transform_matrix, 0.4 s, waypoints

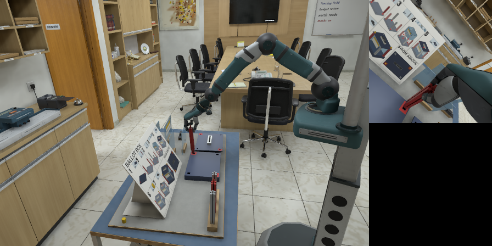R 658 234 204, 2 -4 -100, 91 41 0, 4, tips 16 34 124, 15 62 125, 6 45 63. Base. Camera -14 1274 807, 52 -75 -41, -83 -55 -4
matrix: -0.406 0.913 0.023 0.658 0.912 0.407 -0.045 0.234 -0.050 0.003 -0.999 0.204; gripper: 0.004; thumb: 0.016 0.034 0.124; index: 0.015 0.062 0.125; middle: 0.006 0.045 0.063
base: 0.000 0.000 0.000

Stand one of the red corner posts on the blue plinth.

matrix: -0.407 0.913 0.024 0.658 0.912 0.408 -0.052 0.231 -0.058 0.000 -0.998 0.202; gripper: 0.000; thumb: 0.019 0.064 0.111; index: 0.021 0.032 0.111
base: 0.000 0.000 0.001
